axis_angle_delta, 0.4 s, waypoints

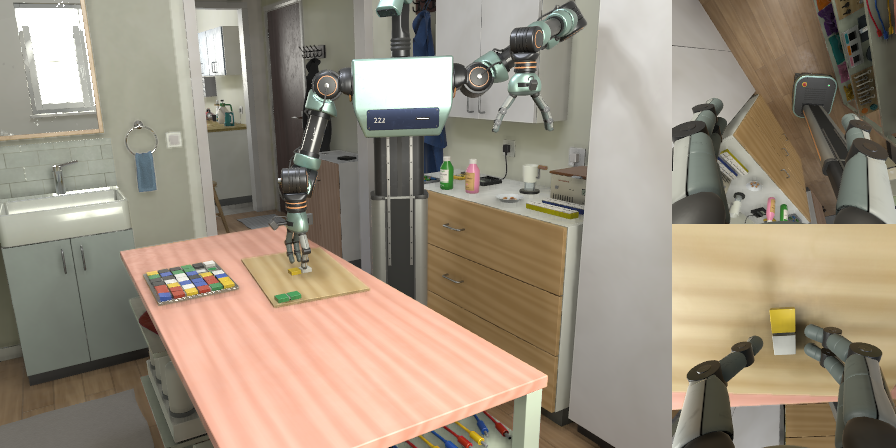R 426 -320 44, -1 0 -100, -88 -48 0, 46, tips 0 -32 146, 12 31 146, -12 31 147. L 314 326 392, 0 0 -100, 0 -100 0, 126, tips 0 75 145, 12 -74 147, -12 -74 147. Base. Camera 1963 -128 564, -96 -5 -26, -4 100 -4

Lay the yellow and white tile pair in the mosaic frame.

right position: 0.0 -0.2 -0.1; rotation: -0.39 -0.31 0.87 0.1; thumb: 0.0 0.0 0.0; index: 0.0 0.0 0.0; middle: 0.0 0.0 0.0
left position: 0.0 0.0 0.0; rotation: 0.49 0.87 0.03 0.1
base: 0.0 0.0 0.0
